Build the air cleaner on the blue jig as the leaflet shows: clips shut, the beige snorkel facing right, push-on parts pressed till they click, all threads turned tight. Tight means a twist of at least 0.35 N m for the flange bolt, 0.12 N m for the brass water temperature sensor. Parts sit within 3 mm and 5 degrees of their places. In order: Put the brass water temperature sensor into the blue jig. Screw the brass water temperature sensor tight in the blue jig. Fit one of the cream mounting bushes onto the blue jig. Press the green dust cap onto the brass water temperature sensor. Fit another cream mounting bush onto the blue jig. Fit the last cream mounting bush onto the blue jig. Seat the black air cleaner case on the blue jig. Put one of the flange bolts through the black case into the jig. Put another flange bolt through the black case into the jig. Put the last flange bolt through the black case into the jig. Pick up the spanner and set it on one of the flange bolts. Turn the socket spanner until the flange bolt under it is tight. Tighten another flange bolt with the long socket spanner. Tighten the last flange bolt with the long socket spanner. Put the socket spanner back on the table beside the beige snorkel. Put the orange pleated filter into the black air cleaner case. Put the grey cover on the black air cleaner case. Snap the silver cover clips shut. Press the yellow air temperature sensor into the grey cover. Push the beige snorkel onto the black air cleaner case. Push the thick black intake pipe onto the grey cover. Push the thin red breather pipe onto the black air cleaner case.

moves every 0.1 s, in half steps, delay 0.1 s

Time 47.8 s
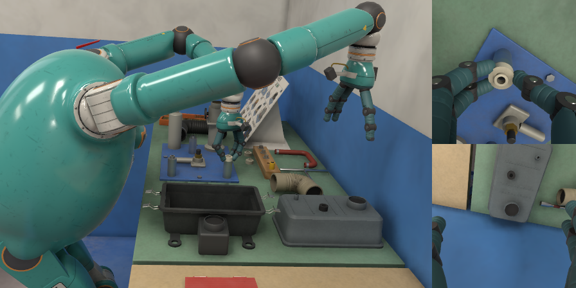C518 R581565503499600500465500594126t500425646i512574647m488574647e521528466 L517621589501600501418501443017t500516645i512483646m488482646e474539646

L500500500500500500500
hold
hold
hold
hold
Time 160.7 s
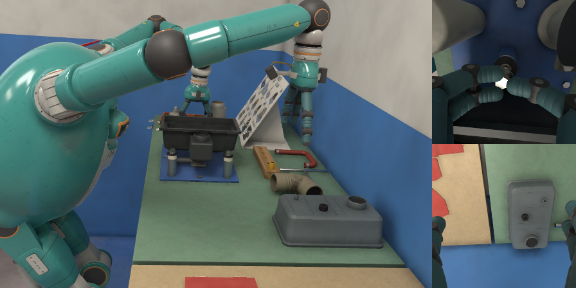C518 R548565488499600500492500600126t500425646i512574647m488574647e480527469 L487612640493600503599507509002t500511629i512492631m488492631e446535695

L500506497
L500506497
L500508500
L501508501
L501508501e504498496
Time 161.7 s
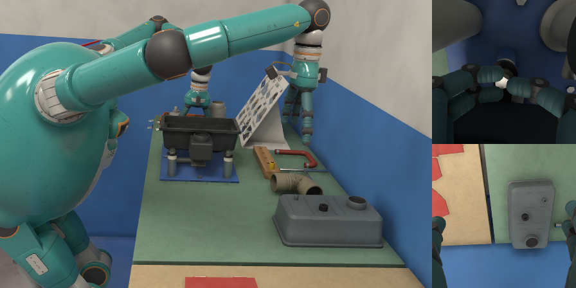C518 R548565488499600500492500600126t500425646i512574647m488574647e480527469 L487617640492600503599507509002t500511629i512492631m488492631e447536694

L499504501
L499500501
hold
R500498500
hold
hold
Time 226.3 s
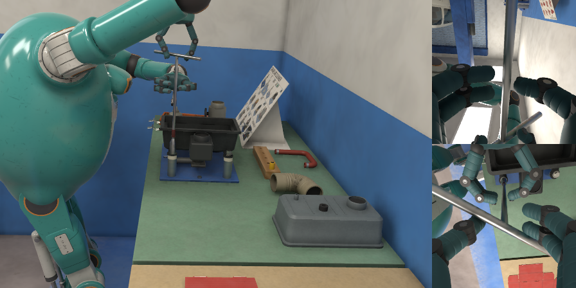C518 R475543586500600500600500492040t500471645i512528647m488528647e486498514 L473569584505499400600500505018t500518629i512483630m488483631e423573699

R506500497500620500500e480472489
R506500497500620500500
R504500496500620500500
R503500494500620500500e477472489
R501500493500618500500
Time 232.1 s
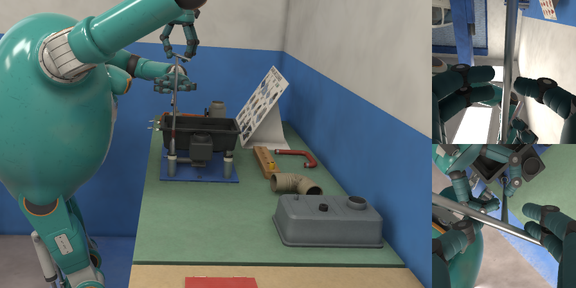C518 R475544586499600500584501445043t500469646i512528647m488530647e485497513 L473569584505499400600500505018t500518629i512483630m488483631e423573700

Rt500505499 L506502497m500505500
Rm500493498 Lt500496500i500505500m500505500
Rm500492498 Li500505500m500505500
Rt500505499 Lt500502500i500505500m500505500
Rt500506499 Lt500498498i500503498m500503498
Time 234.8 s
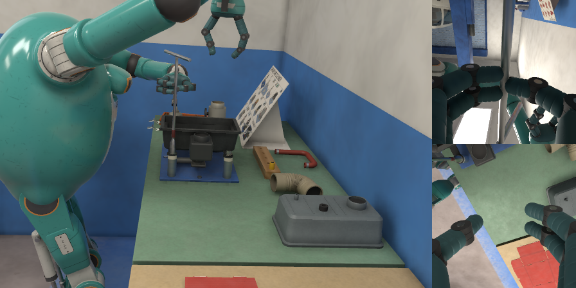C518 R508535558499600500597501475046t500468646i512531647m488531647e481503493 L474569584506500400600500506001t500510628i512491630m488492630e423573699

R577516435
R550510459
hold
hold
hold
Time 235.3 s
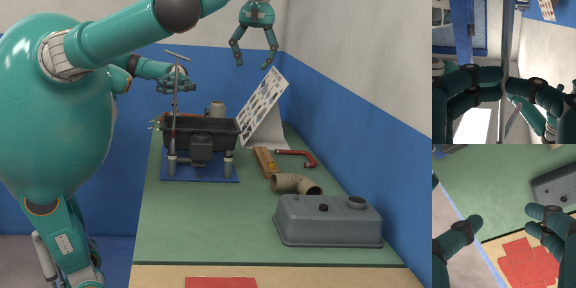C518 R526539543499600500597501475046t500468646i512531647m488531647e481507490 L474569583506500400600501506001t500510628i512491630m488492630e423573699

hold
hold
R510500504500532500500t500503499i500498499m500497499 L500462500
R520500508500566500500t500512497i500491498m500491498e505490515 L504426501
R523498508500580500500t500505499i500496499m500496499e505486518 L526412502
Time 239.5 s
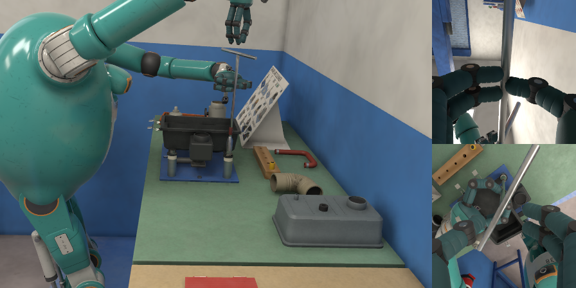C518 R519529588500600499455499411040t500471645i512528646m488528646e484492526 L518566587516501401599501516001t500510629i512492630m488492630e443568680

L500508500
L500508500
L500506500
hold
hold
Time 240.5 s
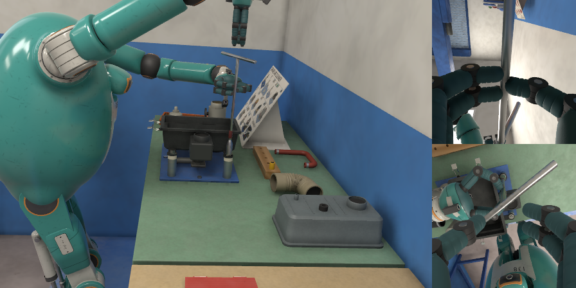C518 R519530588500600499502499400040t500471645i512528646m488528646e486495526 L518568587516501401599501516001t500510629i512492630m488492630e443569679

R499508501500402500500e501500499
R500510503499400501500e500502497
R500508503499402501500e506508503
R499508504499402501500e507514501
R499510501500402500500e501502499
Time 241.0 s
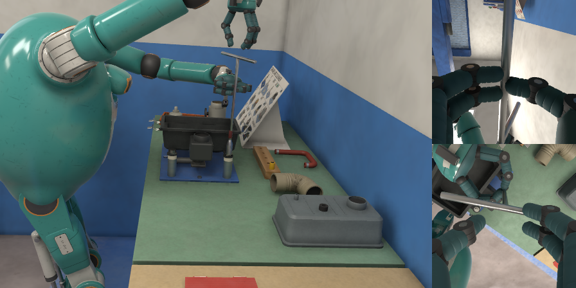C518 R519533589500600499581499441040t500471645i512528646m488528646e487497526 L518568587516501401599501516001t500510629i512492630m488492630e443569680

R499508501500402500500e498498496
R499508501500410500500
R501520501499444501500
R500526500500480500500
R500532500
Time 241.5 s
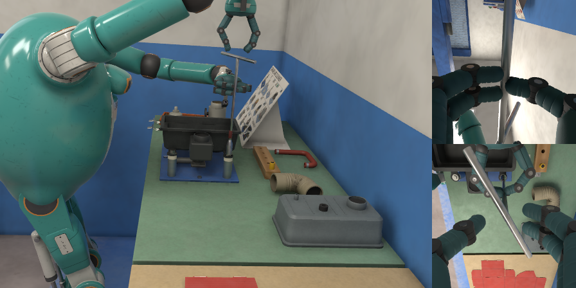C518 R519536589500600499599500516040t500471645i512528646m488528646e488499525 L518568587516501401599501516001t500510629i512492630m488492630e443569680

R499530499
R500518500
R500506500
hold
hold
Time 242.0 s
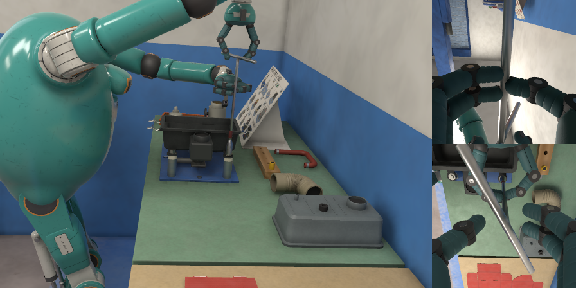C518 R518542589500600499598500518040t500471645i512528646m488528646e489501524 L518568588516501401599501516001t500510629i512492630m488492630e443569680

L500500500t500484489i500515490m500515490
Lt500494497i500505497m500506497
Lt500501500i500499500m500499500
Lt500502500i500498500m500498500
Lt500503499i500497500m500497500
Lt500504499i500495500m500495500
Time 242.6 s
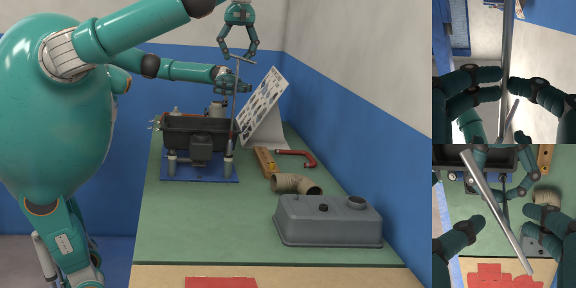C518 R518542589500600499598500518040t500471645i512528646m488528646e489501524 L518568588516501401599501516004t500512629i512490630m488491630e443569679

Lt500506500i500493500m500493500
hold
Lt500503501
hold
hold
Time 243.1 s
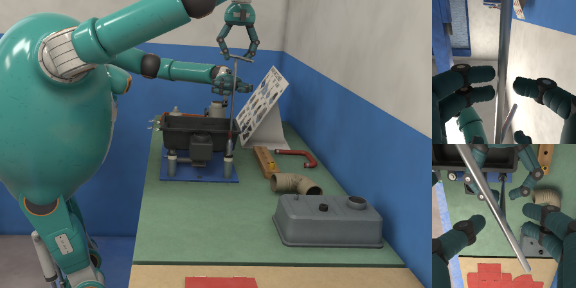C518 R518542589500600499598500517040t500471645i512528646m488528646e489501524 L518568587516501401599501516017t500518629i512483630m488484631e443569679

hold
hold
hold
hold
hold
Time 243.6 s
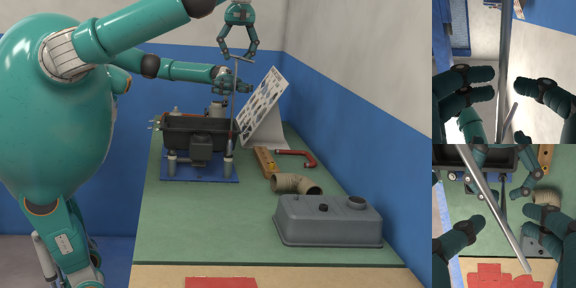C518 R518542589500600499598500518040t500471645i512528646m488528646e489501524 L518568587516501401599501516018t500518629i512483630m488483631e443569679

hold
hold
hold
hold
hold
R503500500500546500500
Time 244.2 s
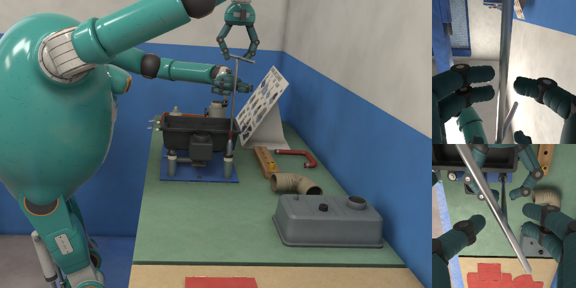C518 R518542589500600499598500518040t500471645i512528646m488528646e489501524 L518568588516501401599501516018t500518629i512483630m488483631e443569679

R506500500500592500500
R506500500500610500500e490482502
R504500498501612499500
R506500497501612499500
R504500496501612499500
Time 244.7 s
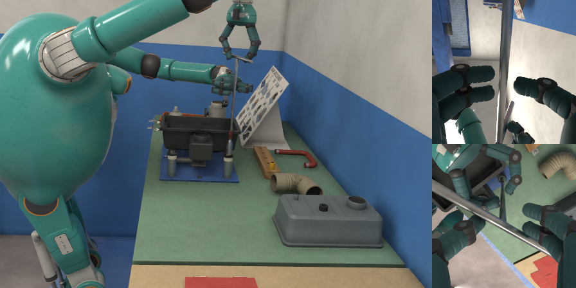C518 R520542589500600499584499446040t500471645i512528646m488528646e488498524 L518569588516501401599501516018t500518629i512483630m488483631e443569680

R503500494501614499500e489482498
R501500493501614499500
R500498494501612499500m500499500
R500502494500612500500
R500500494500612500500e487480499
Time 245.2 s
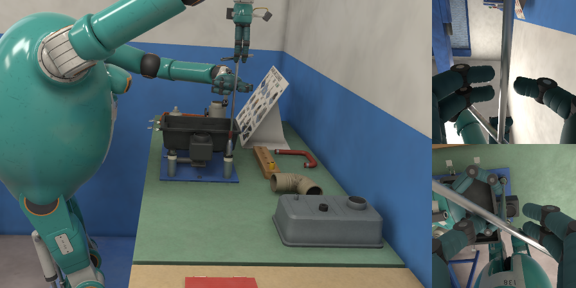C518 R520542588500600500504500400040t500471645i512528646m488529647e485494523 L518568587516501401599501516018t500518629i512483630m488483631e443569679

R498500496501612499500
R496498496501610499500
R496498496500610500500
R494500497500614500500e482476502
R494500500500598500500
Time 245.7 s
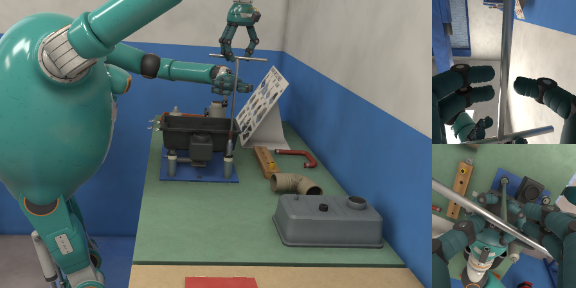C518 R519542586500600499411500455040t500471645i512528646m488528647e482490523 L518568587516501401599501516018t500518629i512483630m488483631e443569679

R499492501500516500500
R504482501500428500500
R507480501500390500500
R506480503499382501500
R504480504499382501500e509512508
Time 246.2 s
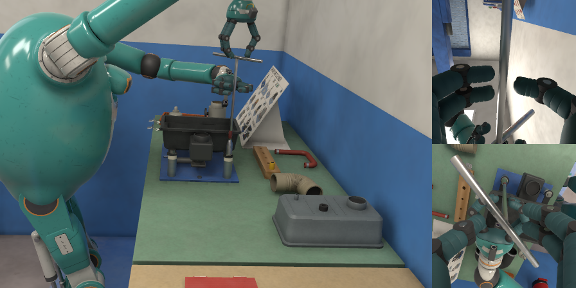C518 R519540586500600500409500458040t500471645i512528646m488528647e481489523 L518568588516501401599501516018t500518629i512483630m488483631e443569680

R503484506500382500500e506506508
R500490506500380500500
R500498506499380501500
R500500506499382501500 L500500500
R497500506500382500500
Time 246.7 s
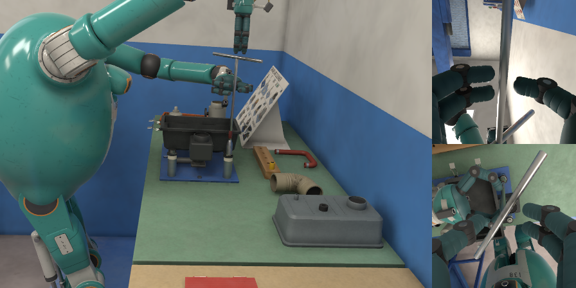C518 R520536588500600499509499400040t500471645i512528646m488528647e484493525 L518568587516501401599501516018t500518629i512483630m488483631e443569680

R495500506500380500500e507512501
R496500504499382501500e506510503
R496500504499382501500
R496504502499382501500 L500502500
R494504500500382500500
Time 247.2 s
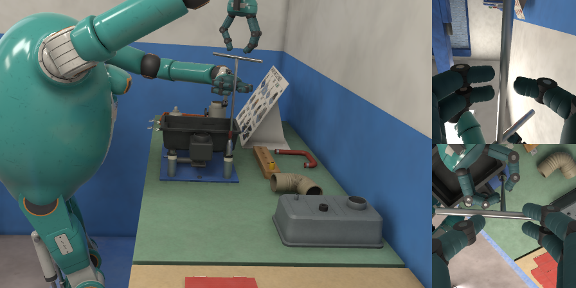C518 R519536589500600499593500464040t500471645i512528646m488528647e487497526 L518569588516501401599501516018t500518629i512483630m488483631e443569680

R494512497500388500500e507516493
R496528499499430501500e507516490
R499536501500476500500
R501532501
hold
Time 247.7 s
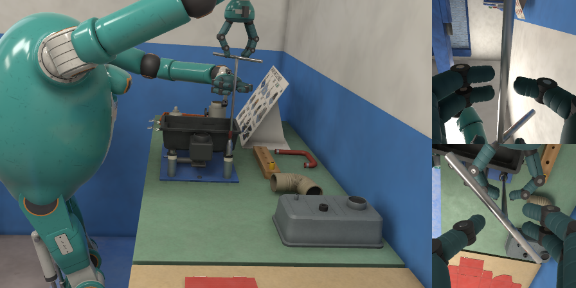C518 R518542589500600499593500537040t500471645i512528646m488528647e490502524 L518569587516501401599501516018t500518629i512483630m488483631e443569680

hold
hold
R503502500501550501500
R506502500500600500500
R507500498500618500500
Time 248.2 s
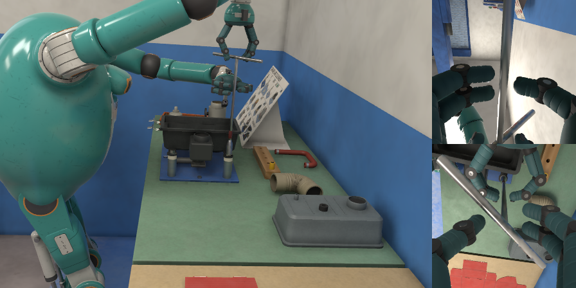C518 R518542589500600499594500533040t500471645i512528646m488528647e489502523 L518568587516501401599501516018t500518629i512483630m488483631e443569680

R506498500501618499500e490480502
R506498497501620499500
R504498496501622499500
R504500496500620500500m500501500
R503500494500618500500e487480499
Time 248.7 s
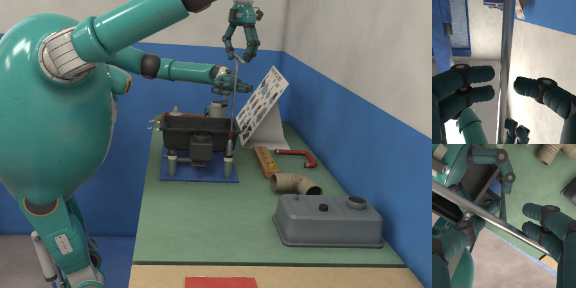C518 R520542589500600500563500423040t500471645i512528646m488528647e487498523 L518568587516501401599501516018t500518629i512483630m488483631e443569680

R501500493501620499500
R500498494500620497500
R500504494500620500500m500499500
R498502496500620500500e486480498
R497500494500618500500t500501500
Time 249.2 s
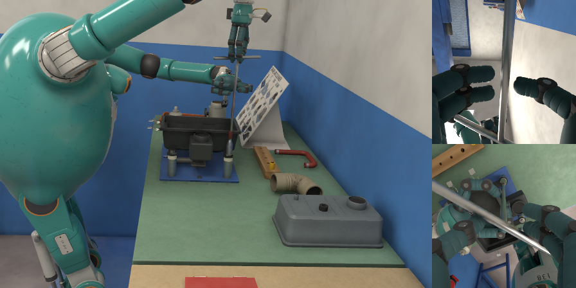C518 R520542587500600499458500409041t500471645i512528646m488529647e484493523 L518569587516501401599501516018t500518629i512483630m488483631e443569679

R494498497501618499500
R494500497501620499500
R494498497500604500500e485478505
R499490499500522500500t500501501
R503482503500432500500
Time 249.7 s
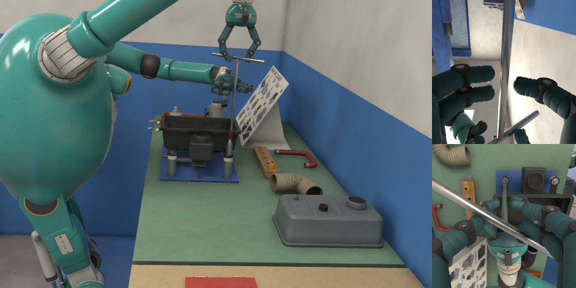C518 R519542586500600500401500485040t500471645i512528646m488529647e480488523 L518568587516501401599501516018t500518629i512483630m488483631e443569680

R507482501499390501500t500499500
R506482503499382501500
R504480504500380500500e507508507
R503482506500380500500
R500488506500382500500
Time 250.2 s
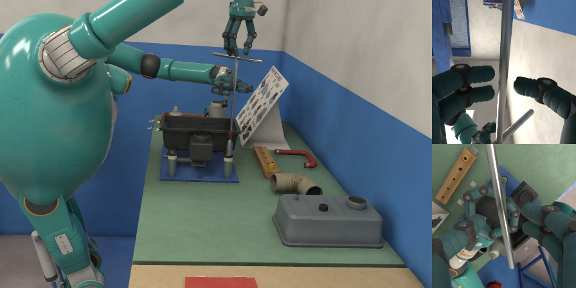C518 R520538587499600500434499425040t500471646i512528646m488528647e483491524 L518569587516501401599501516018t500518629i512483630m488483631e443569680

R500498506499382501500
R500500506499382501500
R499500507500380500500e509514505
R496500507500382500500
R494500503500382500500
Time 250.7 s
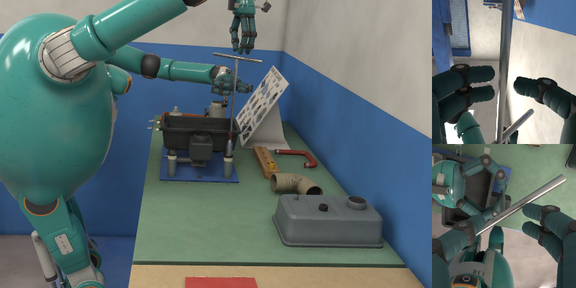C518 R520536588500600500548500413040t500470646i512528646m488528647e486495525 L518569588517501401599501517018t500518629i512483630m488483631e443569680

R496504502499382501500
R496502502499380501500e508512500
R494506503499380501500
R494512500500390500500
R496524499500430500500
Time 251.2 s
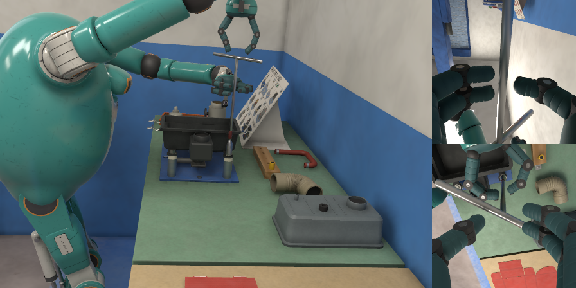C518 R519536589500600499600500494040t500470646i512528646m488528647e488499526 L518569587516501401599501516018t500518629i512483630m488483631e443569680

R499536499
R500528500
hold
hold
hold
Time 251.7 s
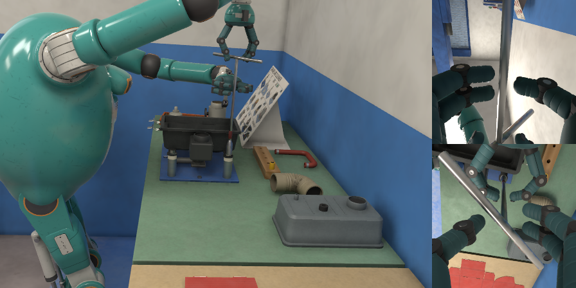C518 R518542589500600499594500535040t500470646i512528646m488528647e490503524 L518569587516501401599501516018t500518629i512483630m488483631e443569680

R503500500500550500500e494490500
R506502500500600500500
R506500500501616499500
R506500500501618499500t500501500
R506500497501620499500e489480500
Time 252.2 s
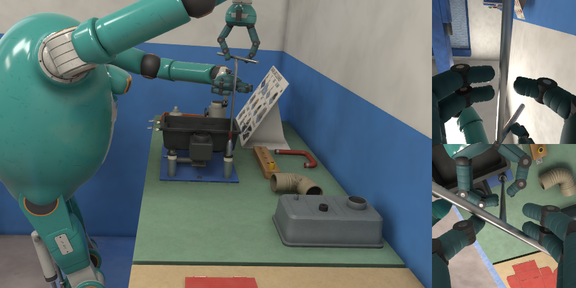C518 R519542589500600499594500467041t500470646i512528646m488528647e489501524 L518569587516501401599501516018t500518629i512483630m488483631e443569680

R504500496501620499500
R504498496501620499500
R503502494500618500500
R503500494500620500500e489480498
R500500494501620499500
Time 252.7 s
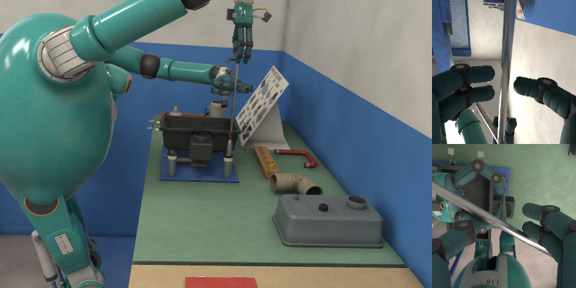C518 R520542588500600499511499401040t500471646i512528646m488528647e487497523 L518569587516501401599501516018t500518629i512483630m488483631e443569679

R498500493501620499500
R497498494501620499500
R496500496500620500500e486478500
R494500497500620500500
R494500497500620500500
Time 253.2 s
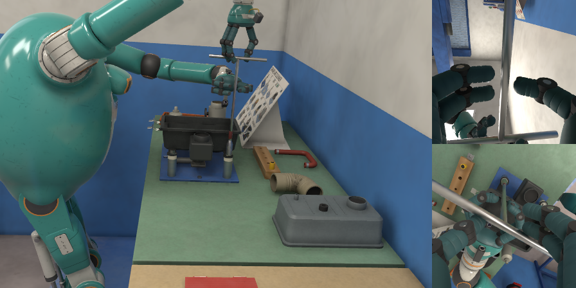C518 R520543586500600500415500447040t500471646i512528646m488528647e483491522 L518569587516501401599501516018t500518629i512483630m488483631e443569680

R496496499501604499500
R499490499500520500500
R503484500499432501500e503504506
R506482503499390501500e507510507
R506480505500382500500e510512507
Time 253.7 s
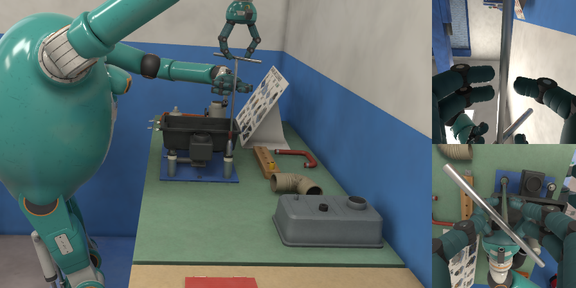C518 R519540586500600499407500463040t500471646i512528646m488528647e481489523 L518568587516501401599501516018t500518629i512483630m488483631e443569680

R504482504500380500500e513514510
R502484504499382501500e510514507
R502488504500382500500e510514507
R503500506499382501500e511518505
R500498506500382500500
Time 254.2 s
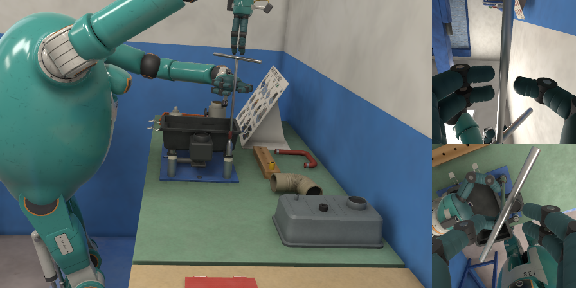C518 R520536587500600500492499400040t500471646i512528646m488528647e484493524 L518568587516501401599501516018t500518629i512483630m488483631e443569680

R499502507499382501500
R496498507500382500500
R496500504500382500500
R494500503500382500500e506510500
R493502502499382501500
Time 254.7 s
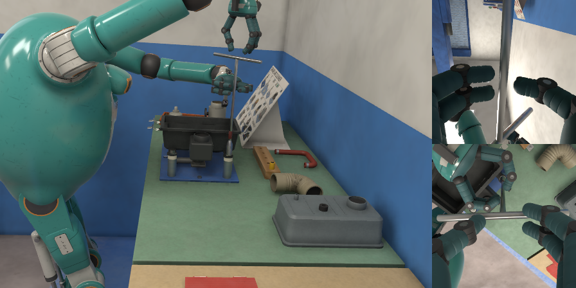C518 R520536589500600500586500449040t500471646i512528646m488528647e487498525 L518568588516501401599501516018t500518629i512483630m488483631e443569680

R494506500499382501500
R496516499499390501500
R497526500500432500500
R499536499500476500500
R500526500
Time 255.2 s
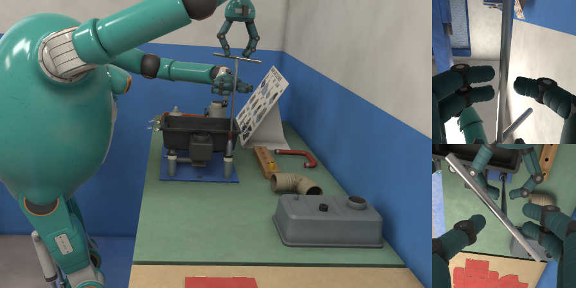C518 R518539589500600499595500531040t500471646i512528646m488528647e490502524 L518569587516501401599501516018t500518629i512483630m488483631e443569680

R500510500500500500500
hold
R500500500
R500500500500508500500
R503500500500550500500e494488500
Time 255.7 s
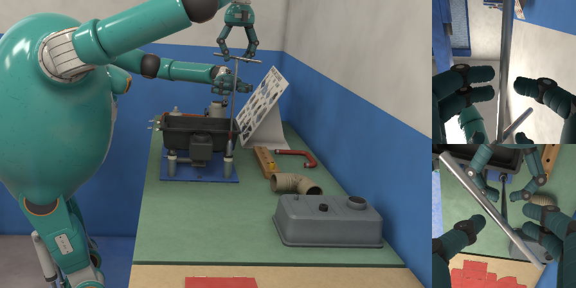C518 R518543589500600499594500533040t500471646i512528646m488528647e490504523 L518568587516501401599501516018t500518629i512483630m488483631e443569680

R506500500500596500500
R507498501501616499500
R506500500501618499500
R506500497501620499500e490482499
R504500496501620499500
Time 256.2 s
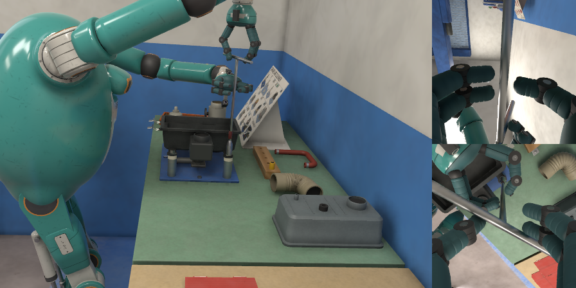C518 R519543589500600499589500454040t500471646i512528646m488528647e489501524 L518569587516501401599501516018t500518629i512483630m488483631e443569680

R503498494501620499500
R503500494500620500500
R501500493500620500500e489480498
R500500494501620499500
R498500493501618499500
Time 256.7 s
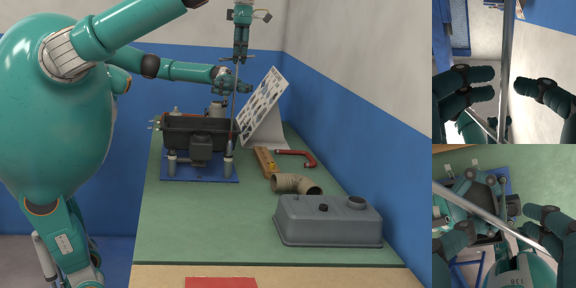C518 R520543587500600499485499401040t500471646i512528646m488528647e486496523 L518569587516501401599501516018t500518629i512483630m488483631e443569680

R497500494500620500500
R496500496500618500500e483476498
R494500497501618499500
R494498497500620497500
R496498499500602500500
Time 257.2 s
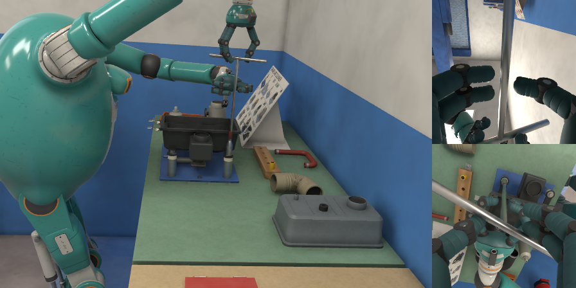C518 R519543586500600500404500470040t500471646i512528646m488528647e482490522 L518569588516501401599501516018t500518629i512483630m488483631e443569680

R500492500500518500500
R504484501500432500500
R506480503499390501500e509512505
R506480503499382501500e509510508
R503480506499380501500e507510510
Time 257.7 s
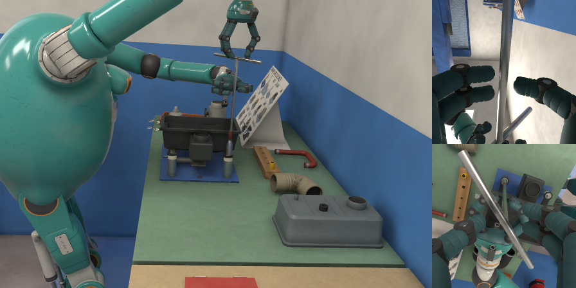C518 R520539586500600499416500446040t500471646i512528646m488528647e482490523 L518568587516501401599501516018t500518629i512483630m488483631e443569680

R503484506499380501500
R503488506500380500500
R502500504499382501500
R500500506499382501500
R499500507500382500500e507510504
